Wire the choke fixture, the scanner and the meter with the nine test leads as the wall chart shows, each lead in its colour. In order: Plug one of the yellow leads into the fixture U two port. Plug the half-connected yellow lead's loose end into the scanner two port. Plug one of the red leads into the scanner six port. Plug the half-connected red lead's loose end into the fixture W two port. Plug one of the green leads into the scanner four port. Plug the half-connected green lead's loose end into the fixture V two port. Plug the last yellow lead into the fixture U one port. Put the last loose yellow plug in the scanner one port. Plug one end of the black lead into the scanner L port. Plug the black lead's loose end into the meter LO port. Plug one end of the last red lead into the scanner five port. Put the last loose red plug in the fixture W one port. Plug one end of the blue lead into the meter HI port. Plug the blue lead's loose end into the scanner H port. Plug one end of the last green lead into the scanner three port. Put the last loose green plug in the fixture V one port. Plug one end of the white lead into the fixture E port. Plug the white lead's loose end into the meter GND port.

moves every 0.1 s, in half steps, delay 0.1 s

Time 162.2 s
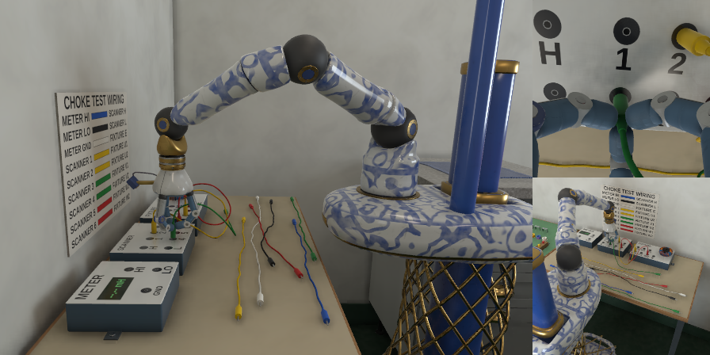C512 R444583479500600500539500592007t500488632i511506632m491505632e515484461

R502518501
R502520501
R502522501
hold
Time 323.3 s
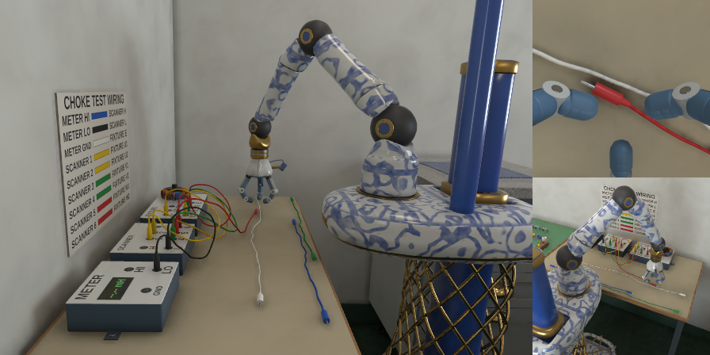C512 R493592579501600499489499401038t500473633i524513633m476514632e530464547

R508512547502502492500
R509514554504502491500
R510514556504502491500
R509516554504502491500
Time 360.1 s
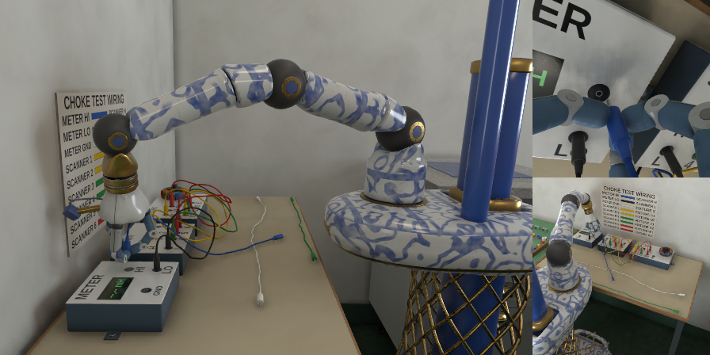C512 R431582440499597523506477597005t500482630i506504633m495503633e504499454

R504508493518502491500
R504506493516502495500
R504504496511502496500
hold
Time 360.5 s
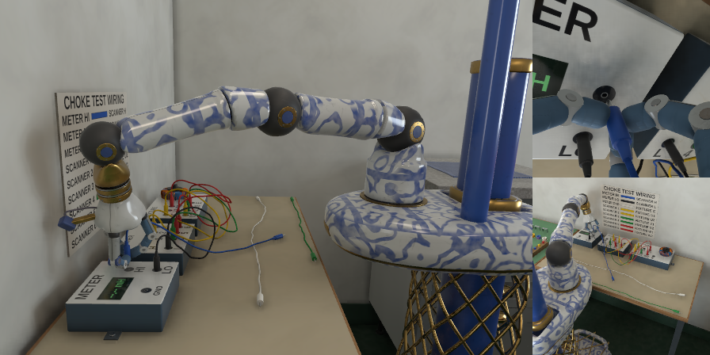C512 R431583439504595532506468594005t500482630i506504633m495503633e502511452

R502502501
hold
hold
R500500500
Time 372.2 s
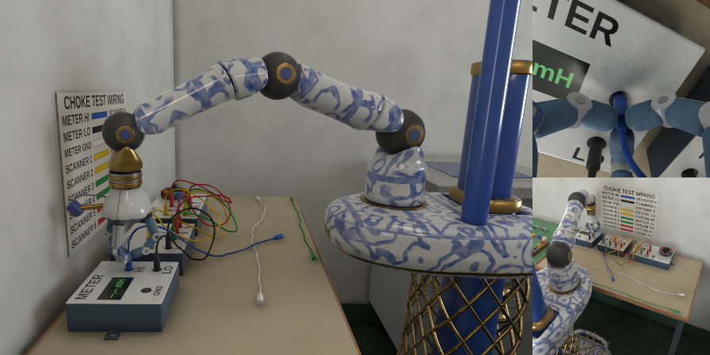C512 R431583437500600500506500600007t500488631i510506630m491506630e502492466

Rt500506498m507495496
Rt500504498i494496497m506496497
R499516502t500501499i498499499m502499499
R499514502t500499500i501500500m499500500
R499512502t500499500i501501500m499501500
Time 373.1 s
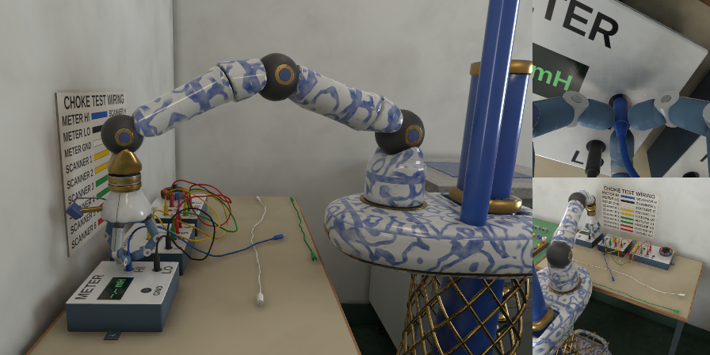C512 R431584437500600500506500600015t500484631i514508631m488508631e502493466

R500474500i509505502m489506502
R502452501
R502432501i503502501m497502501
R504412500
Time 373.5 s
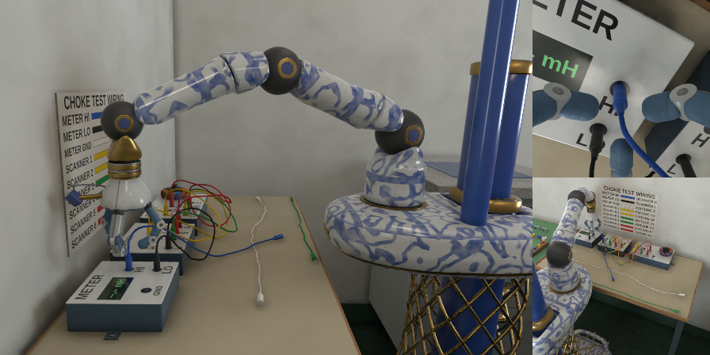C512 R431574437500600500506500600037t500473633i522513632m477513632e504488466

R511396501500498500500
R527396509500488500500
R541408521501474498500
R556442544501464498500
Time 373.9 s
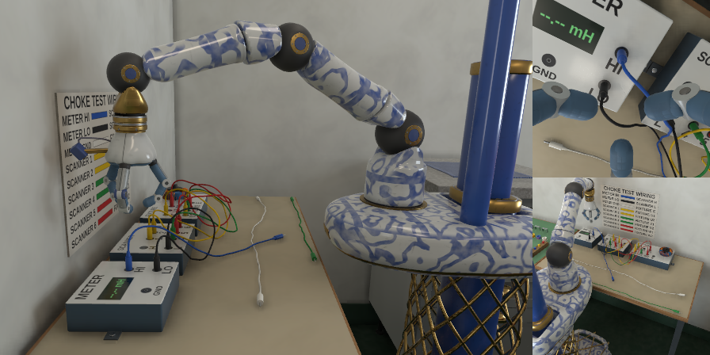C512 R437552439499600500495500600038t500473633i523514633m477514632e511473469

R566478565501458498500
R570498574501454498500
R568510574500452496500
R564516573500450496500
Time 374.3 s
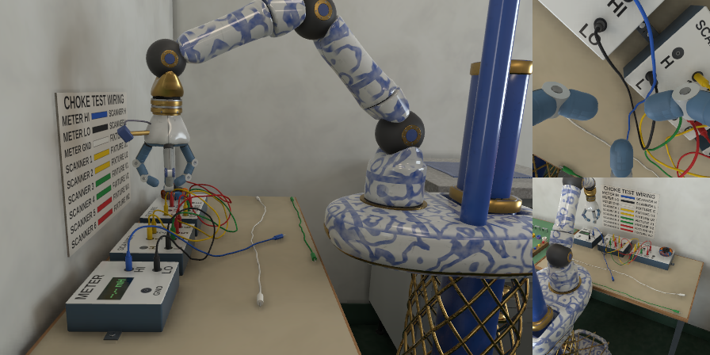C512 R451550454499600500462500593038t500473633i523514633m477514632e523458480

R560518573501448498500
R561518571501446498500
R561518571501444498500
R559518570501444498500e535472542
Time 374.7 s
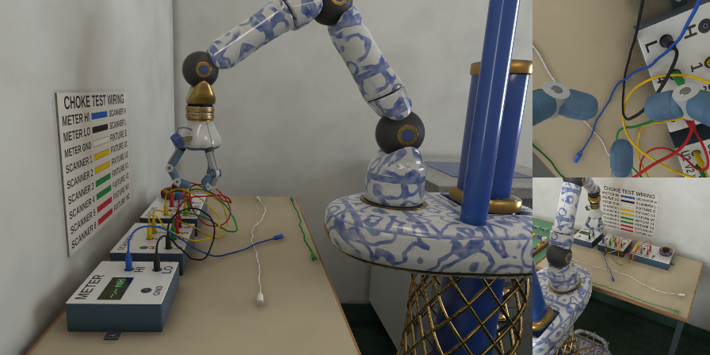C512 R464554469499600500428499569038t500473633i523514633m477514632e533450489

R560516568502444496500
R560516568502444496500
R559516565501446498500
R559516565501444498500
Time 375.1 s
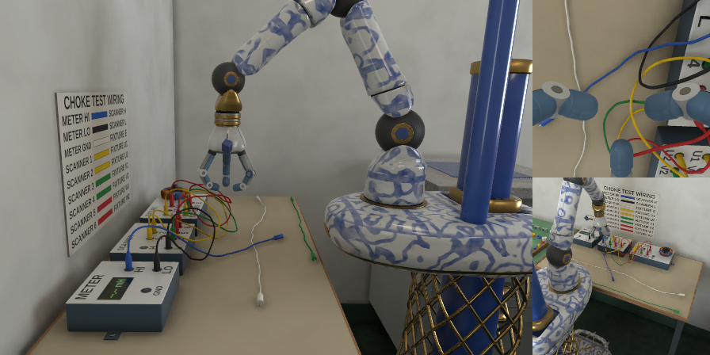C512 R477558484499600500406499533038t500473633i523514633m477514632e542445497

R558516567501444498500
R558516567501446498500
R559516570501446498500
R561520571501446498500
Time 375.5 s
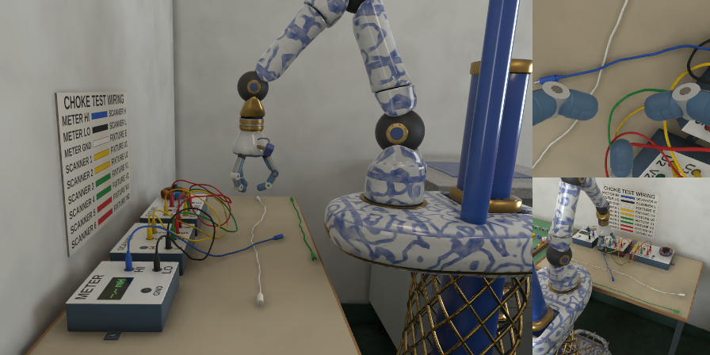C512 R490562500498600499400498491038t500473633i523514633m477514632e550442501

R560524568501448498500
R557536565501452498500
R553552560501454498500
R541570548501456498500
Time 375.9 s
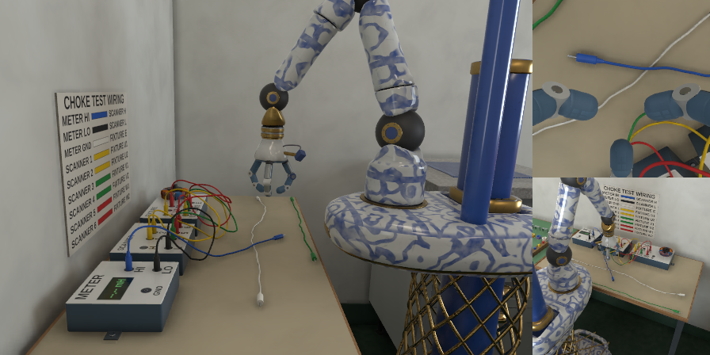C512 R503570514499600499411498455038t500473633i523514633m477514632e552442507

R527582531500462500500
R514580516502474501500
R505566503502484501500
R501546498502492501500
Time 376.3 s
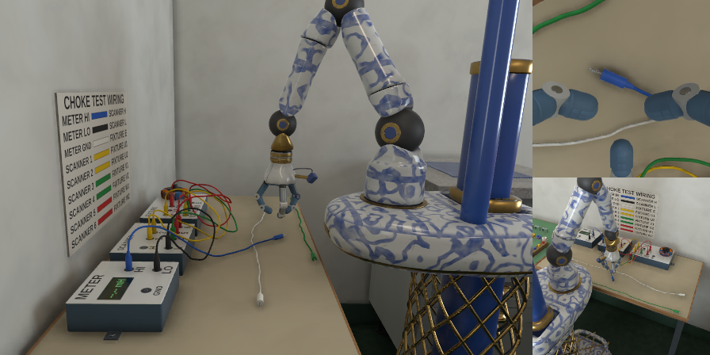C512 R507587519499600498422498437038t500473633i523514633m477514632e540449517

R498528499
R500512500
hold
hold
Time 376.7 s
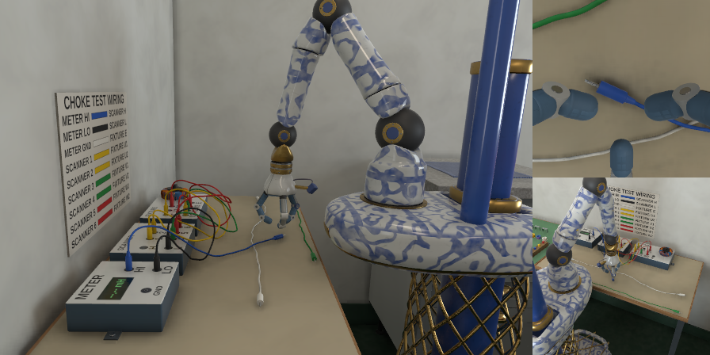C512 R507591519499600499423498437038t500473633i523514633m477514632e536452517

hold
R497502501
R497506501
R499508502500498500500
R501508503
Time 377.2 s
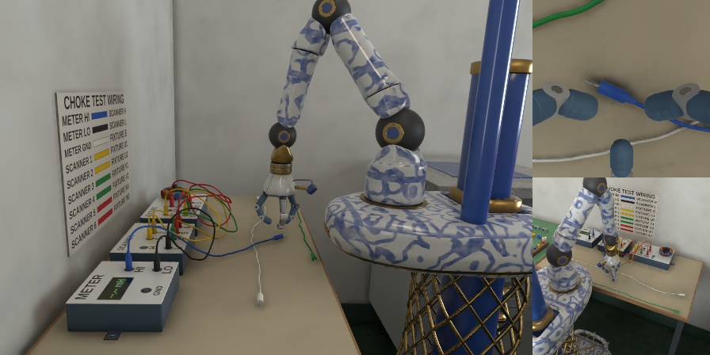C512 R507592519499600499423498436038t500473633i523514633m477514632e535452517

R501508503
R499510502
R499510502500498500500
R499508502
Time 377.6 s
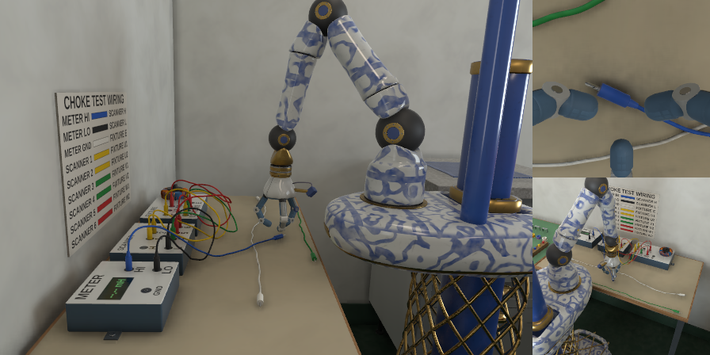C512 R507594519499600499423498436038t500473633i523514633m477514632e533454517

R501508503
R502508501500498500500
R502508501
R499508502
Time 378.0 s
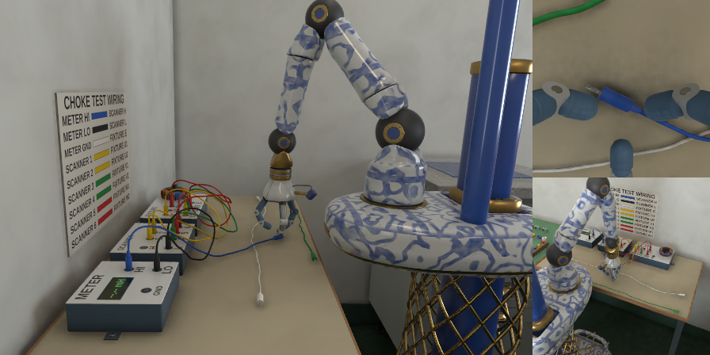C512 R507596520499600499424498435038t500473633i523514633m477514632e531455518

R499508502
R499510502
R500510500
R500510500
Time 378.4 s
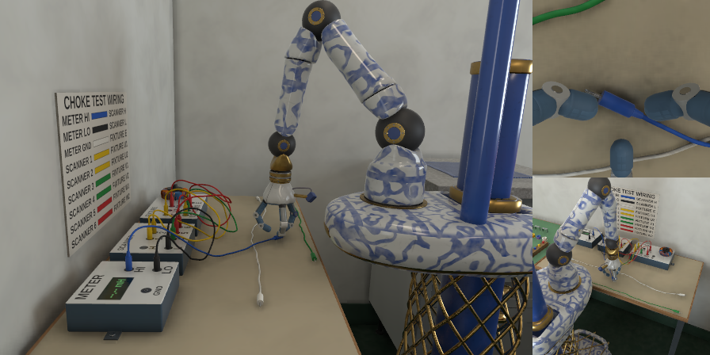C512 R507598520499600499424498435038t500473633i523514633m477514632e529457518

R500510500
R500510500
R500510500
R500510500
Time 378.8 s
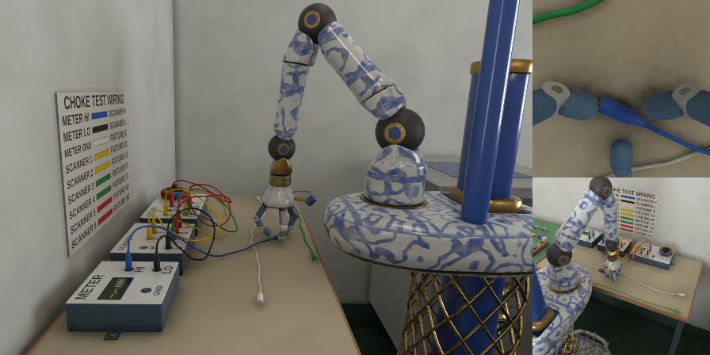C512 R507601520499600499424498435038t500473633i523514633m477514632e527459518

R500510500
R498498499
hold
Rt500500502
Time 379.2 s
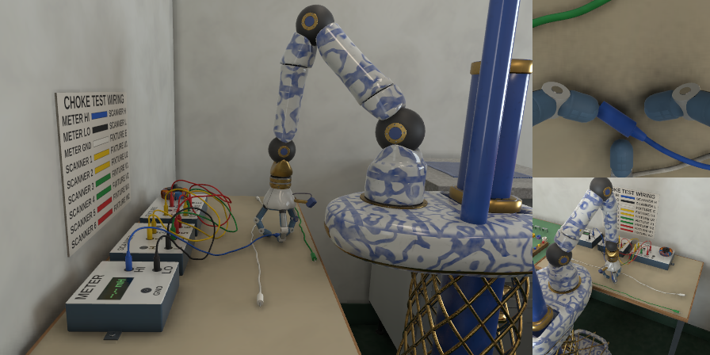C512 R507601520499600499424499435037t500473632i523514633m477514632e527459518

hold
Rt500499501
hold
hold
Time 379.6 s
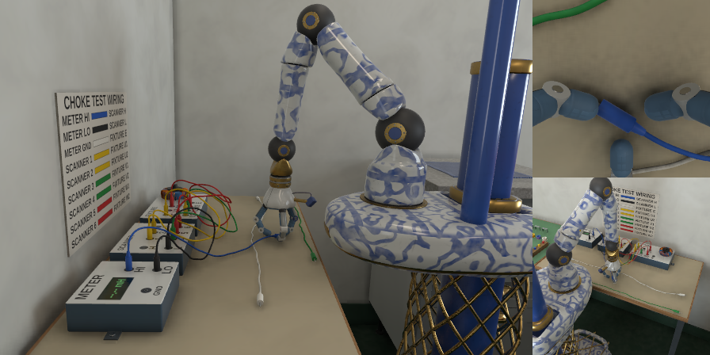C512 R507601520499600499424499435038t500473633i523514633m477514632e527459518

hold
R500504500502500496500i499499500m500499500
R500506500505500494500i496497500m504497500
R498506499504500496500
